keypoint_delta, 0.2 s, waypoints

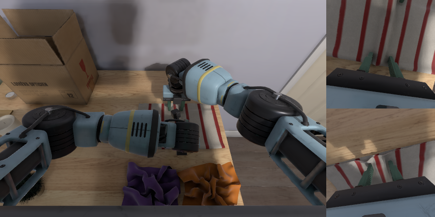R 56 560 449, 1 100 1, 100 -1 -1, 44. L 59 557 277, 1 92 39, 100 0 -1, 43. Base. Head 0 52. Camera 1344, 0 78 62, 100 0 0

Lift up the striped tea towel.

R501502500499500499499500499 L500502501496500498505500498 B500500500
